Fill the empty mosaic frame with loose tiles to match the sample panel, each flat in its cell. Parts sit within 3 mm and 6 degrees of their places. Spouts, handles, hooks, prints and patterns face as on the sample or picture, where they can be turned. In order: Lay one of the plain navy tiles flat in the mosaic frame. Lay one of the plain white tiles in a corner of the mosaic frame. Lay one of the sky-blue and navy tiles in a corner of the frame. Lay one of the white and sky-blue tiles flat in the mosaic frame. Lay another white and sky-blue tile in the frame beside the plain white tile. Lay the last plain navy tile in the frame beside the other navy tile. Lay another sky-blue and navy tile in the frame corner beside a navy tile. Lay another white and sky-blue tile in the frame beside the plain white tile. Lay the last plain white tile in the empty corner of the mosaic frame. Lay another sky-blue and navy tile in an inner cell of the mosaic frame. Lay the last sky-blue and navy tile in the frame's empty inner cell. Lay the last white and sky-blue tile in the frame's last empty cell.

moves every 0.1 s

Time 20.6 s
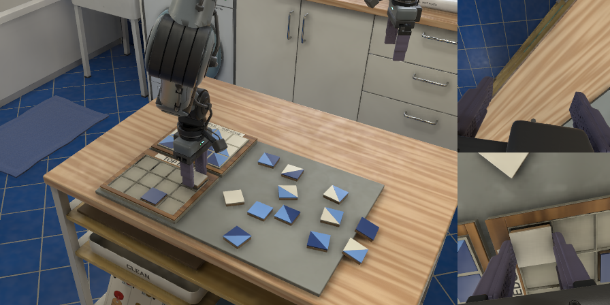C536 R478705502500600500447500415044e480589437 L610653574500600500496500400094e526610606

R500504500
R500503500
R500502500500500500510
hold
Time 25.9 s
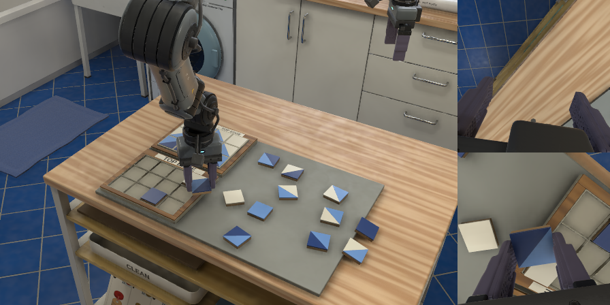C536 R479699489500600500401500485044e472577429 L610653574500600500496500400094e526610606

R435501517500529500500
R435503518500529499500
R436505518499528500500
R440505516499526500500
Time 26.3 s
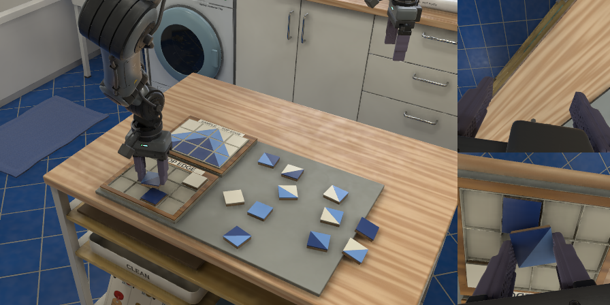C536 R450700497500600500404500529044e455577442 L610653574500600500496500400094e526610606

R448505514500523500500
R464504509500516500500
R482502505500509500500
R495501502
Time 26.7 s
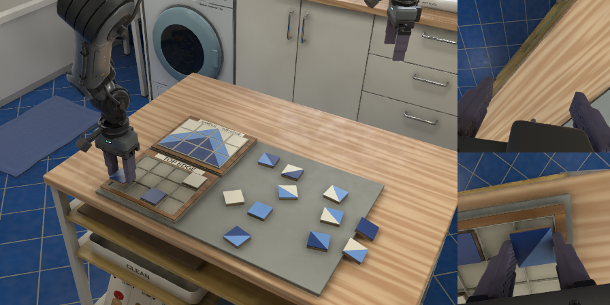C536 R434702501501600500415501553044e447577452 L610653574500600500496500400094e526610606

R498500500
hold
hold
R500503500
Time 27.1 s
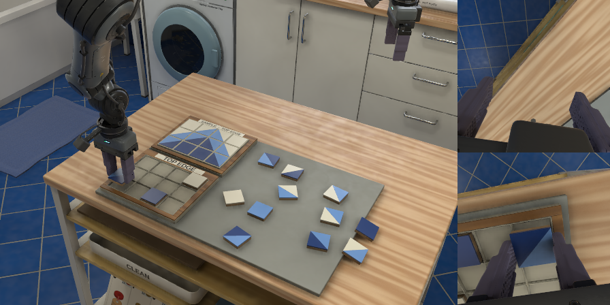C536 R433702501500600500415500553044e447577452 L610653574500600500496500400094e526610606

R500506500
R500508500
R500508500
R500507500
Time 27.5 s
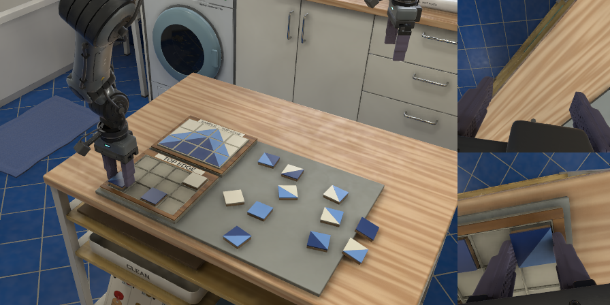C536 R433705501500600500415500553044e447578454 L610653574500600500496500400094e526610606

R500505500
R500503500
R500501500500500500510
hold
